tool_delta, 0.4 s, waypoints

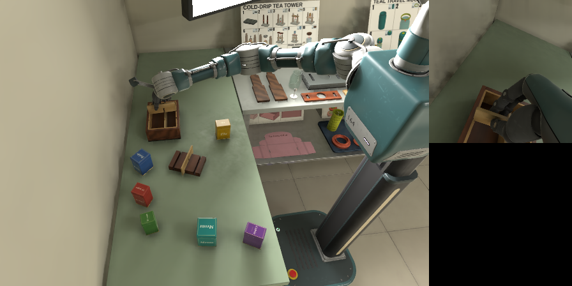R -239 693 832, -28 96 3, -4 -4 100, 0, tips 15 39 124, 24 53 126, 6 55 125, -10 43 56, -22 42 51. Base. Camera 787, 0 74 67, 100 0 0

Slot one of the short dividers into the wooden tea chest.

R498499502500505502499t502513496i497494498m499495498r500500500l500500500
